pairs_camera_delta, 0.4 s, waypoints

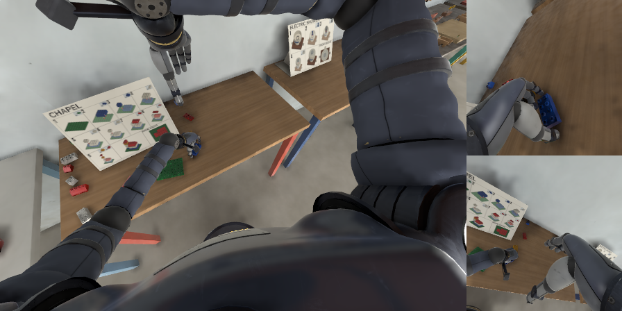R -136 -170 370, 0 50 87, -29 -83 48, 96, tips 15 -12 123, 21 106 124, 4 106 125, -13 107 122, -28 104 102. L -198 -37 815, 0 50 87, -33 82 -47, 54, tips 15 0 124, 15 -94 125, 6 -44 75, -10 -40 66, -21 -39 60. Base. Head -17 60. Camera 706, 0 -50 -87

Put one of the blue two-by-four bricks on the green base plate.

R: position x=+0 y=+0 z=+0 | L: position x=+0 y=+0 z=+0 rotation rx=+0.0 ry=-0.3 rz=-0.5 grip=-17 thumb thumb_x=+0 thumb_y=-9 thumb_z=+0 index index_x=+0 index_y=+10 index_z=+0 middle middle_x=+0 middle_y=+0 middle_z=+0 ring ring_x=+0 ring_y=+0 ring_z=+0 little little_x=+0 little_y=+0 little_z=-1 | head pan=+0.1 tilt=+0.0
